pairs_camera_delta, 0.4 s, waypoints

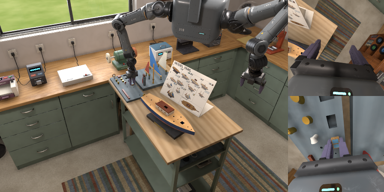R -106 -115 2133, -1 80 60, 89 -27 37, 23. L 604 -50 1350, 20 57 80, 77 41 -49, 94. Base. Camera 1237, 0 -79 -61

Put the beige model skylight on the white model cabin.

R: position x=+3 y=-31 z=-31 grip=-22 | L: rotation rx=-0.6 ry=-0.6 rz=+0.2 | base forward=+0 left=+1 turn_left=-0.1
